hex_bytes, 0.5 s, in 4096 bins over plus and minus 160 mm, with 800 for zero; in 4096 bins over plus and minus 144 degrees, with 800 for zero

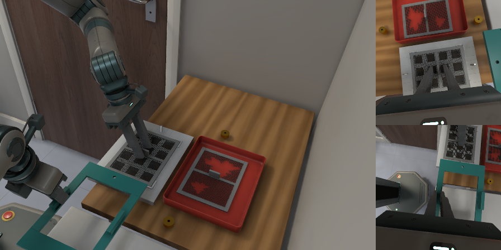R -252 666 491, 13 94 32, 92 0 -39, 11. L -83 721 704, 32 94 -14, -39 0 -92, 34. Base. Camera 1515, 4 66 75, 100 -6 0

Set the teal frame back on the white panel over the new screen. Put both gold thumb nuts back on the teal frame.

A6D8098F0800800800FF9A2868165180A7D26CFB80800800800
